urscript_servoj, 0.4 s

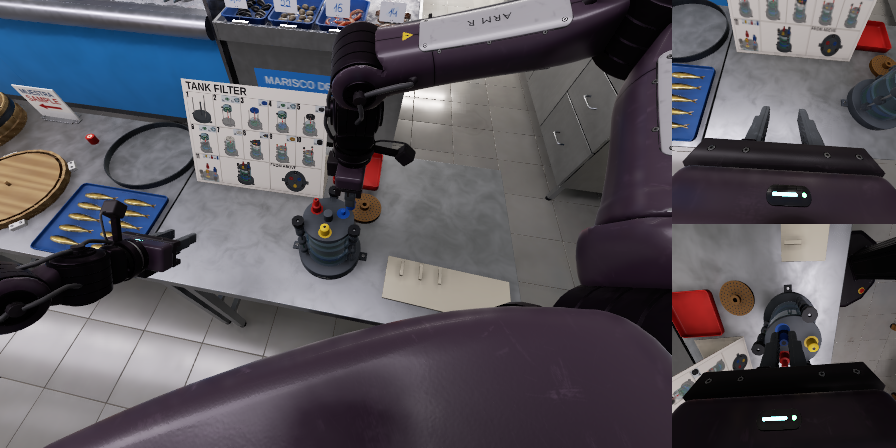R joints 112 37 -116 110 -73 13 97, 451 -151 242, 0 0 -100, -89 45 0, 12. L joints 91 78 -121 124 -17 -21 -92, 496 218 187, 63 -33 -70, -47 -88 1, 40. Torso joints 877. Base. Head -17 58. Camera 122 -18 713, 50 -15 -85, -29 -96 0
servoj([1.9597, 0.6428, -2.0283, 1.9130, -1.2658, 0.2185, 1.6998]) # right
rq_move(227) # right
servoj([1.5832, 1.3677, -2.1058, 2.1620, -0.2896, -0.3660, -1.6052]) # left
rq_move(162) # left
set_torso([0.877])
set_base([0.000, 0.000, 0.0000])
set_head([-0.2955, 1.0177])

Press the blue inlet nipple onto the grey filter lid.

servoj([1.9995, 0.5889, -2.0591, 1.8813, -1.2302, 0.2573, 1.6791]) # right
rq_move(238) # right
servoj([1.5835, 1.3683, -2.1058, 2.1628, -0.2900, -0.3659, -1.6053]) # left
set_base([0.000, 0.000, -0.0002])
